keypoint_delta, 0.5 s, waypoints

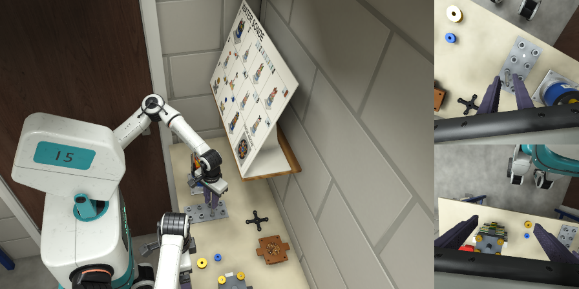R -98 992 436, 0 100 0, -25 0 97, 128. L -17 1147 785, 0 100 0, -74 -1 68, 28. Base. Camera 1254, 0 72 70, 100 -1 0

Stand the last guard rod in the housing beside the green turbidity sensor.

R500500500 L500511500520500482480499519
